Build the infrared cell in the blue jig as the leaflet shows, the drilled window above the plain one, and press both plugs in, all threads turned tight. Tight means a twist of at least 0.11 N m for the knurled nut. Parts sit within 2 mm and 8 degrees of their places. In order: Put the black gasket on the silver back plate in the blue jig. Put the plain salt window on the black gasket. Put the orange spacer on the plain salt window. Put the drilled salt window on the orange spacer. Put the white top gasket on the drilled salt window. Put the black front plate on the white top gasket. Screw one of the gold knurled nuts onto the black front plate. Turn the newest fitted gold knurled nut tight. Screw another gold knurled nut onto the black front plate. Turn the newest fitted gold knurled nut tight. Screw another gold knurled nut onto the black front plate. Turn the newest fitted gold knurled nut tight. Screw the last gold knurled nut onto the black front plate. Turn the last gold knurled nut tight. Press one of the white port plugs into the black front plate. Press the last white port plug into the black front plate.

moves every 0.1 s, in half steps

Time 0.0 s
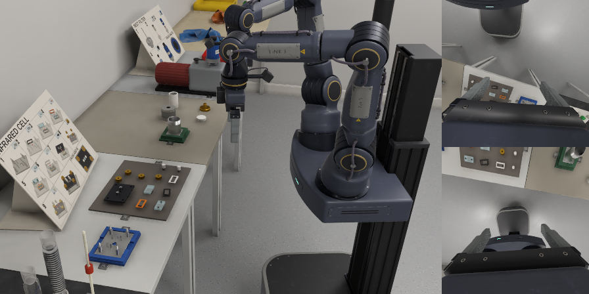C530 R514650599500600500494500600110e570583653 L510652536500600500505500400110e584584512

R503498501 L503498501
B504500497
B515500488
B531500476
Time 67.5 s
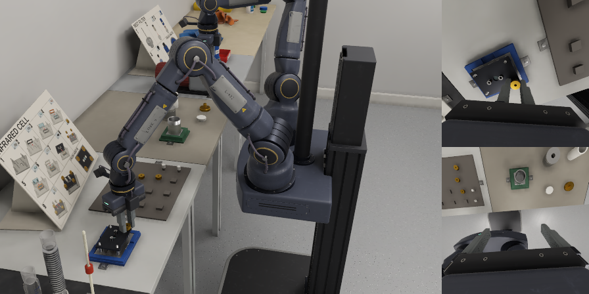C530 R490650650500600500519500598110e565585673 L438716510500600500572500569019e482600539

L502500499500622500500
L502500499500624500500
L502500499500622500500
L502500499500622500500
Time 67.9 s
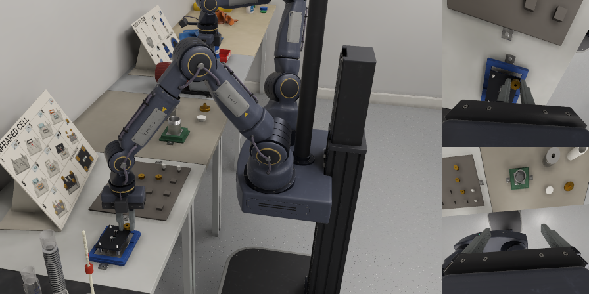C530 R490650650500600500519500598110e565585673 L437717510500600500600500490019e486599530

L502500499500622500500
L502500499500624500500
L502500499500622500500
L502500499500624500500
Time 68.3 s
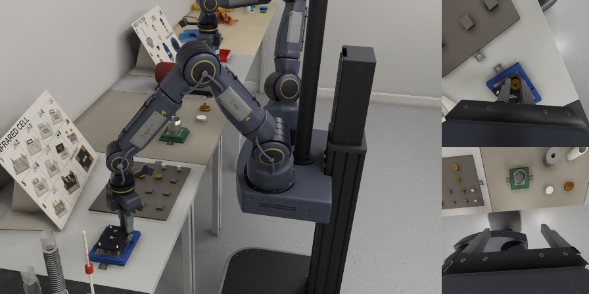C530 R490650650500600500519500598110e565585673 L437717510500600500557500418019e488599522

L502500499500622500500
L502500499500624500500
L502500499500624500500
L502500499500620500500
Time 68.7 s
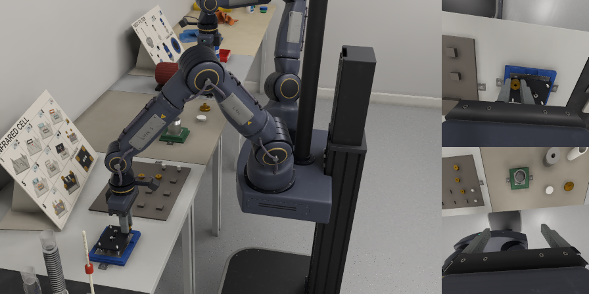C530 R490650650500600500519500598110e565585673 L437717510500600500474500403019e490600516

L502500499500620500500
L503500501500622500500
L503500501500620500500
L503500501500624500500
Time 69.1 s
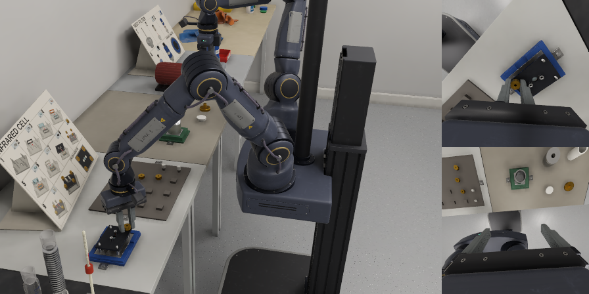C530 R490650650500600500519500598110e565585673 L437717510500600500410500456019e492602510

L502500499500624500500
L502500499500624500500
L502500499500620500500
L502500499500622500500
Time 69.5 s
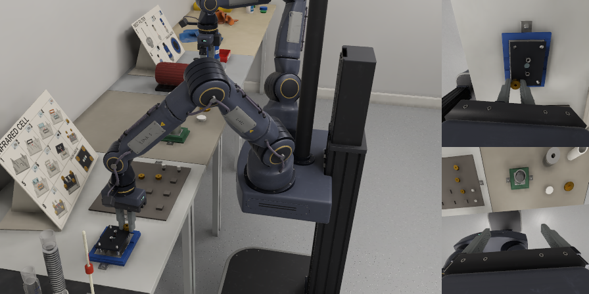C530 R490650650500600500519500598110e565585673 L437717510500600500409500540019e494604504

L502500499500624500500
L502500499500622500500
L502500499500616500510
L500500500500576500509
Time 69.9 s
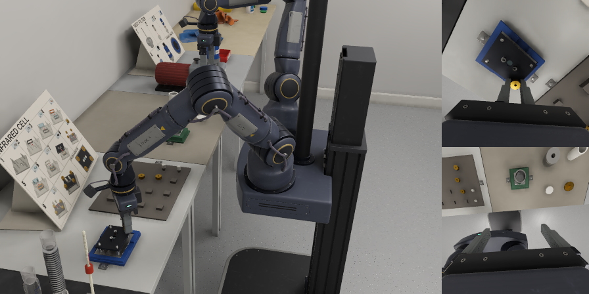C530 R490650650500600500519500598110e565585673 L438717510500600500467500595019e496606499

hold
hold
hold
L503498501500500500500
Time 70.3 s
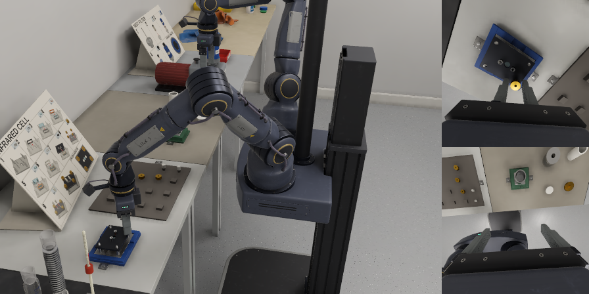C530 R490650650500600500519500598110e565585673 L437717510500600500472500596028e496607499

L504498502500492500500
L503498501500454500500
L501498502500410500500
L501498502500388500500
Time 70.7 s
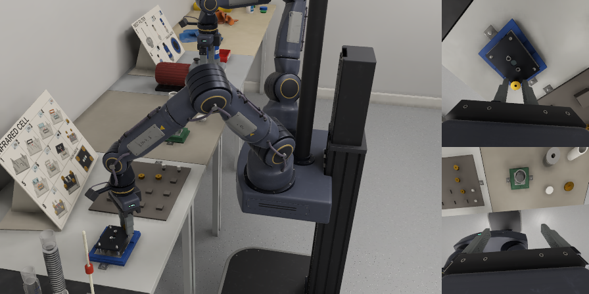C530 R490650650500600500519500598110e565585673 L437717510500600500437500578028e495606500

L501498502500380500500
L502498499500378500500
L502498499500378500500
L503498501500382500500
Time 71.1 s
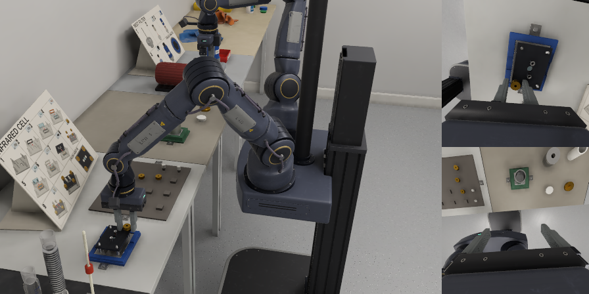C530 R490650650500600500519500598110e565585673 L437717510500600501400500503028e494604505

L501498502498384501500
L501498502500382500500
L503498501500382500500
L502498499500380500500
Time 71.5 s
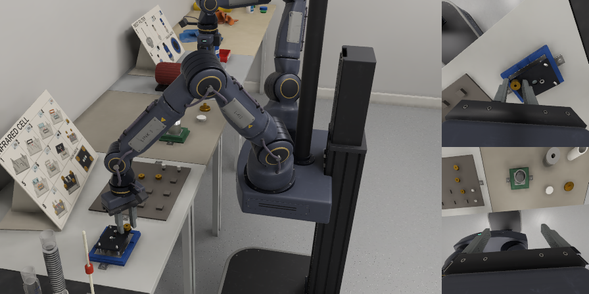C530 R490650650500600500519500598110e565585673 L437717510500600500430500428028e492601511

L503498501500382500500
L503498501500380500500
L503498501500382500500
L501498502500380500500
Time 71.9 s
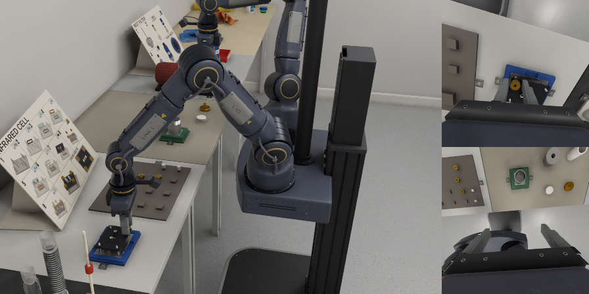C530 R490650650500600500519500598110e565585673 L438717510500600500508500400028e490600517

L501498502500380500500
L502498499500382500500
L502500499500380500500
L503500501500382500500
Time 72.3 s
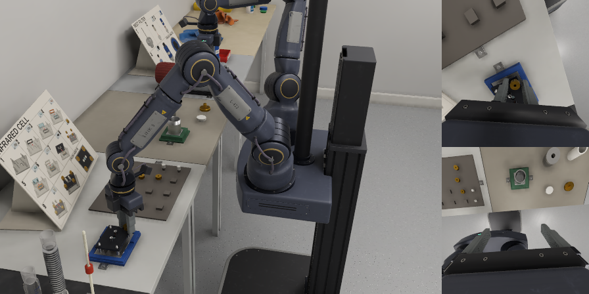C530 R490650650500600500519500598110e565585673 L437717510500600500580500439028e488599524

L501498502500382500500
L503498501500382500500
L503498501500382500500
L503498501500380500500
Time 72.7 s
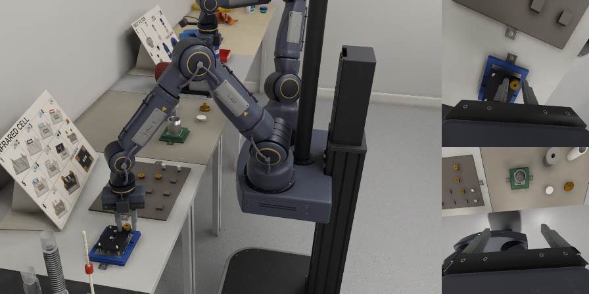C530 R490650650500600500519500598110e565585673 L438717510500600500598500519028e485599531

L501498502500382500500
L500498500500384500500
L500500500500382500500e487508536
L503500501500382500500
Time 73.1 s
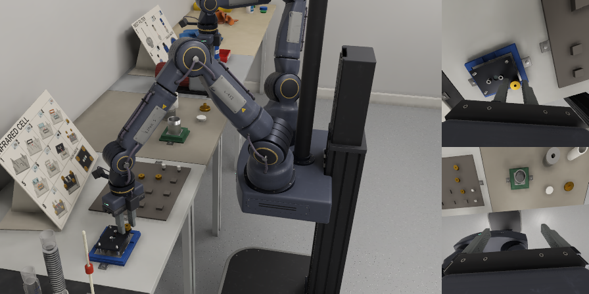C530 R490650650500600500519500598110e565585673 L437717510500600500551500586028e482601539

L503498501500382500500
L503498501498384501500
L501498502498380501500
L504500502500380500500e479524558
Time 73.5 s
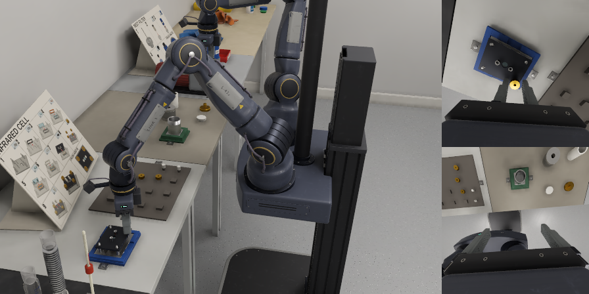C530 R490650650500600500519500598110e565585673 L438717511500600500471500596028e479603549

L503500501500386500484e468544578
L503498501500428500500e474538565
hold
L502498499500496500500
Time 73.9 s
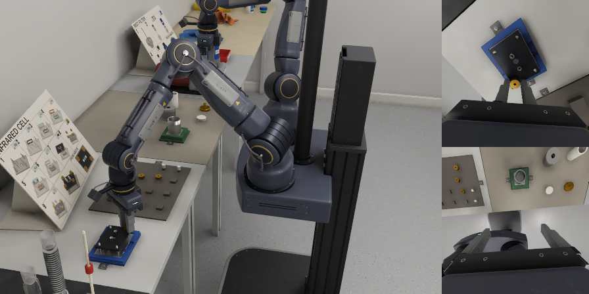C530 R490650650500600500519500598110e565585673 L438716511500600500434500575020e475609560

hold
hold
hold
hold
L502500499500548500490
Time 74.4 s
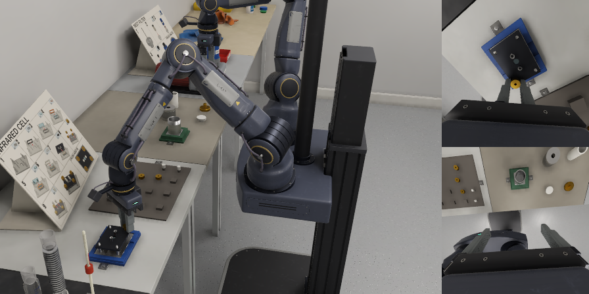C530 R490650650500600500519500598110e565585673 L438716511500600500435500576019e475609560

L502500499500594500500
L502500499500616500500
L502500499500616500500
L500500500501618502500
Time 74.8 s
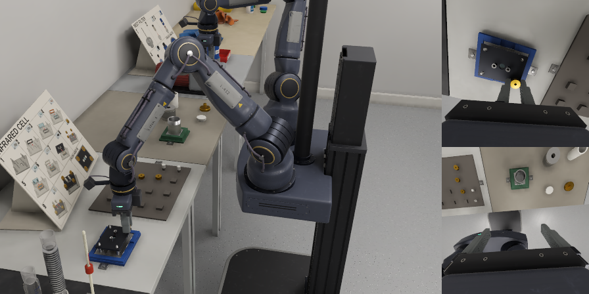C530 R490650650500600500519500598110e565585673 L438716510500600500510500599019e478605552

L500500500501618502500
L500500500500620500500
L500500500500622500500
L501500502500620500500
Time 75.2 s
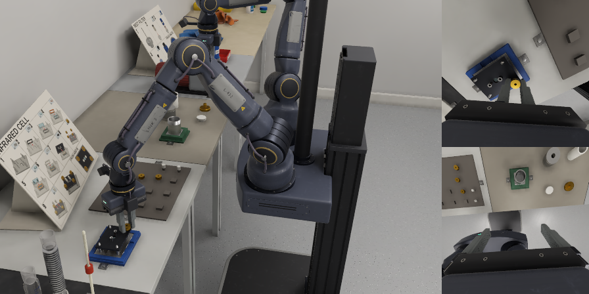C530 R490650650500600500519500598110e565585673 L438716510500600499581500558019e481601542

L501500502502618499500
L501500502502618499500
L502500503502620499500
L504500502502620499500
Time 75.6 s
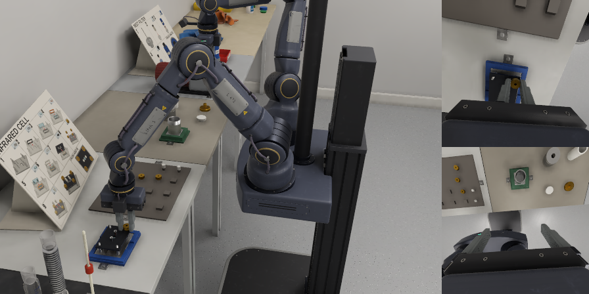C530 R490650650500600500519500598110e565585673 L437717510500600499598500478019e484599533

L504500502502618499500
L506500501502620499500
L506500501500620500500
L506500501500620500500
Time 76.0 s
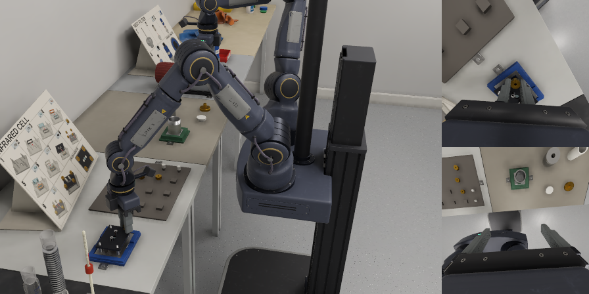C530 R490650650500600500519500598110e565585673 L437717510499600500549500413019e487599525

L506500501500620500500
L506500501499620498500
L506500499499618498500
L506500499499620498500
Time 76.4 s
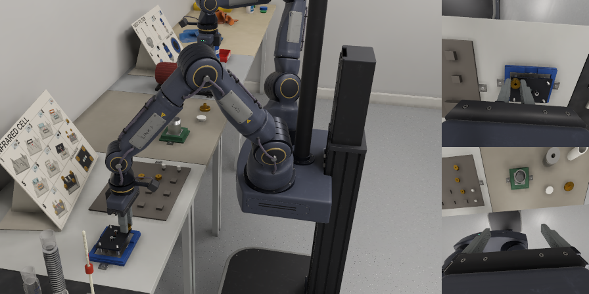C530 R490650650500600500519500598110e565585673 L437717511499600500468500405019e490600518

L505500497499620498500
L505500497499620498500
L505500497500616500500
L505500497500618500500
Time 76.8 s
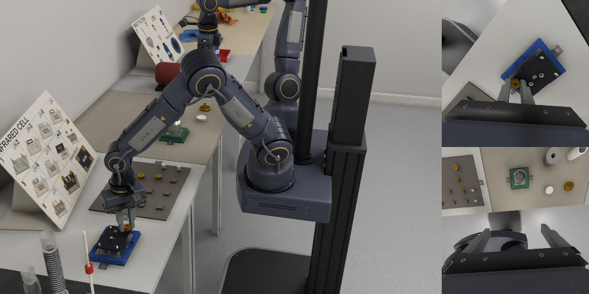C530 R490650650500600500519500598110e565585673 L437717511500600500408500462019e492601512

L505500497500618500500
L502500496500618500500
L502500496498620501500
L502500496498620501500
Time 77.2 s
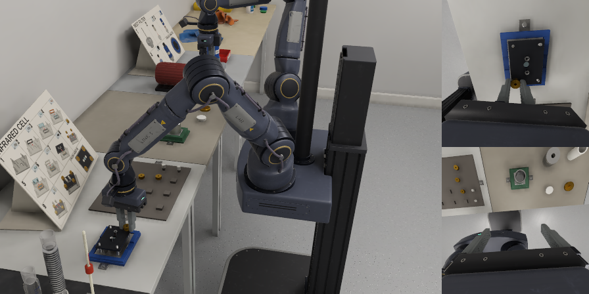C530 R490650650500600500519500598110e565585673 L438717511500600500410500543019e493603506

L501500497498618501500
L501500497500618500500
L501500497500610500510
L501500497500572500509
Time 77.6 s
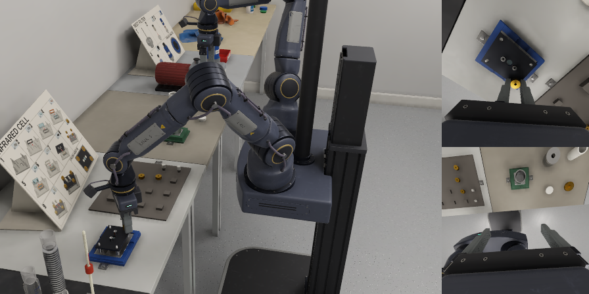C530 R490650650500600500519500598110e565585673 L438717510500600500468500595019e495605501

L501500497500528500500
hold
L503500501500492500500
L503500501500452500500
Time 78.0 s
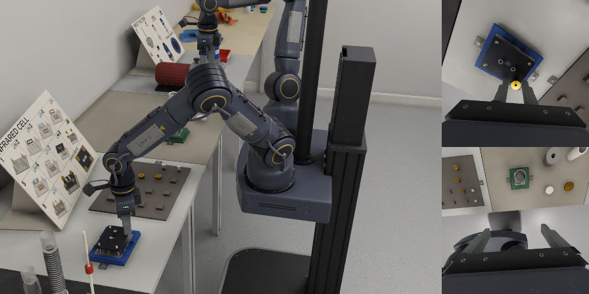C530 R490650650500600500519500598110e565585672 L437717510500600500469500595028e495606500

L503498501500410500500
L501498502500384500500
L501498502500382500500
L503498501500382500500
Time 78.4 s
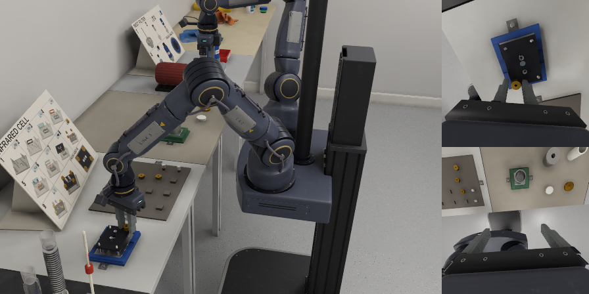C530 R490650650500600500519500598110e565585673 L437717510500600501410500544028e494604505

L503498501500382500500
L503498501500382500500
L501498502500382500500
L500498500500382500500
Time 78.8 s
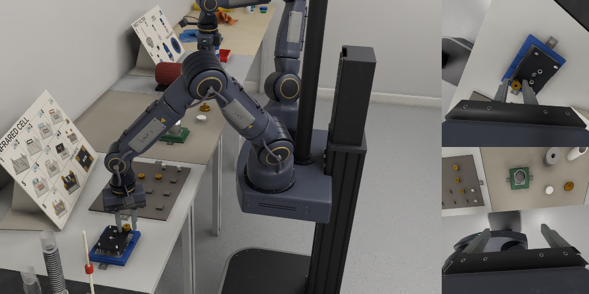C530 R490650650500600500519500598110e565585673 L437717510500600501407500463028e492602510

L501498502500380500500
L503500501499380498500
L503500501500382500500
L502498499500380500500
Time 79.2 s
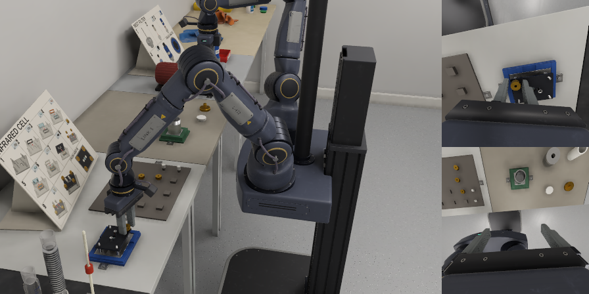C530 R490650650500600500519500598110e565585673 L437717510500600500466500406028e490600516

L502498499500380500500
L503498501500380500500
L501498502500380500500
L501498502500382500500
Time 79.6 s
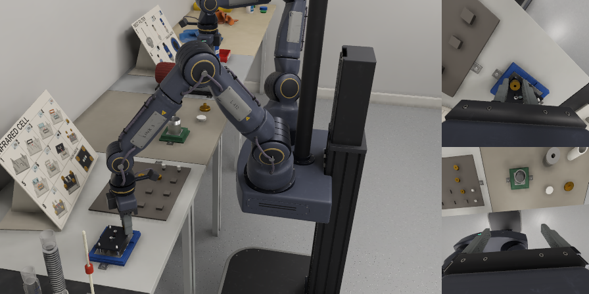C530 R490650650500600500519500598110e565585673 L437717510500600500548500412028e488599522

L502498499500382500500
L502498499500382500500
L503500501500382500500e485504544
L501500502500380500500
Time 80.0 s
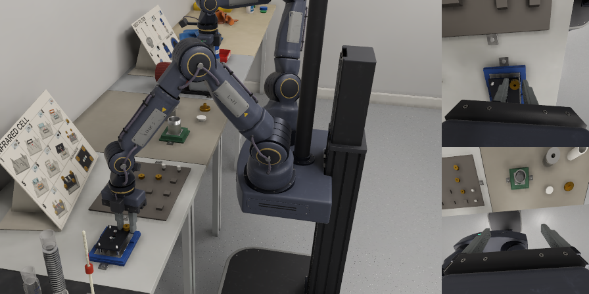C530 R490650650500600500519500598110e565585673 L437717510500600500597500477028e485599530

L501498502500380500500
L503498501500380500500
L503498501500382500500
L503498501500380500500
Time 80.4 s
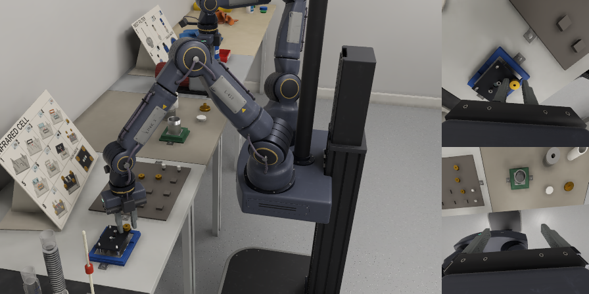C530 R490650650500600500519500598110e565585673 L438717510500600500582500557028e482601539

L502498499500382500500
L503500501500382500500
L501500502498380501500
L501498502500384500500
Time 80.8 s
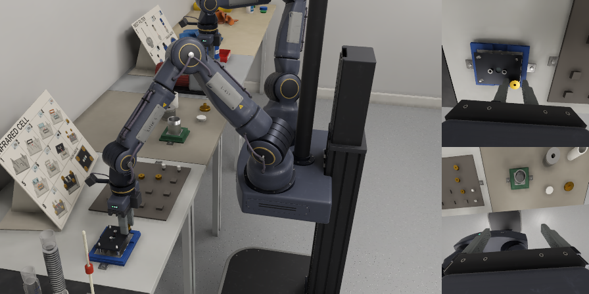C530 R490650650500600500519500598110e565585673 L437717511500600500512500599028e479604549

L503498501500382500500
L503500501500380500500
L503500501500390500484e479532553
L501498502500430500500
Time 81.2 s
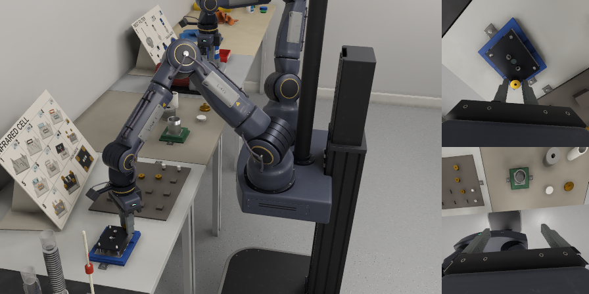C530 R490650650500600500519500598110e565585673 L438717511500600500438500578028e475609559

L501498502500472500500
hold
hold
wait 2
L502500499500502500490
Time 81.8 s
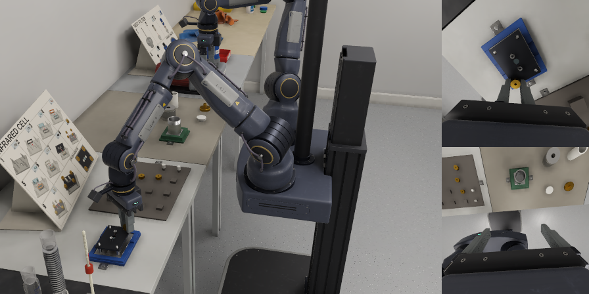C530 R490650650500600500519500598110e565585673 L438717511500600500433500575019e474610561

hold
hold
L502500499500548500500
L502500499500596500500
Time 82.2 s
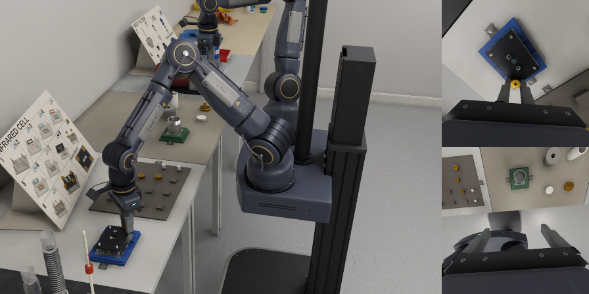C530 R490650650500600500519500598110e565585673 L438717511500600500452500588019e475609559

L502500499500620500500
L500500500501622502500
L500500500501626502500
L500500500501624502500
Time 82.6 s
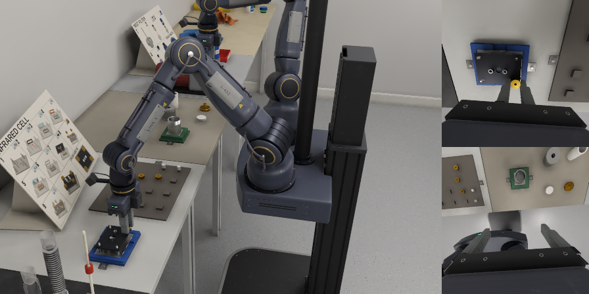C530 R490650650500600500519500598110e565585673 L438717510500600500535500594019e478604550

L500500500500624500500
L501500502500622500500
L501500502500622500500
L501500502503626501500
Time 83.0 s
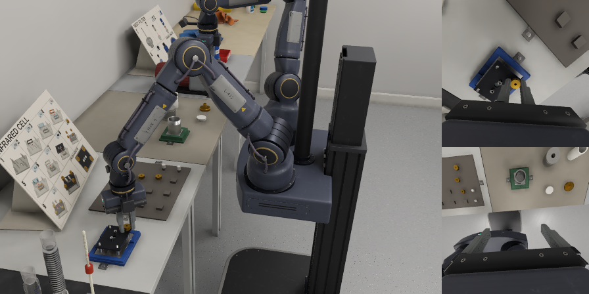C530 R490650650500600500519500598110e565585672 L437717510500600499594500534019e482601540

L501500502502626499500
L502500503500624500500
L504500502500622500500
L504500502502622499500
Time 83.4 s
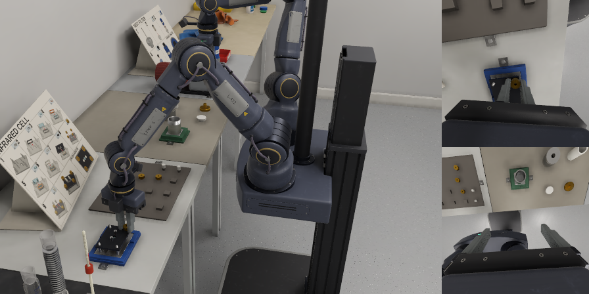C530 R490650650500600500519500598110e565585673 L437717510499600500586500450019e485599531

L506500501502624499500
L506500501500624500500
L506500501500624500500
L506500501499626498500
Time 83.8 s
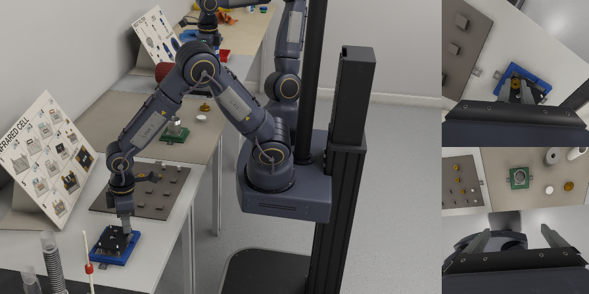C530 R490650650500600500519500598110e565585673 L437717510499600500516500401019e488599523

L507500500499624498500
L506500499499622498500
L506500499499622498500
L505500497499622498500
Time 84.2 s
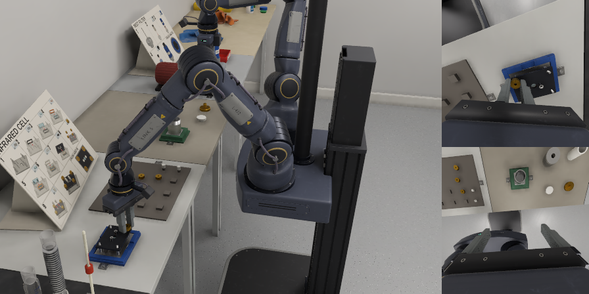C530 R490650650500600500519500598110e565585673 L437717511500600500435500424019e490600516

L505500497500624500500
L505500497500626500500
L505500497500622500500
L504500495498620501500
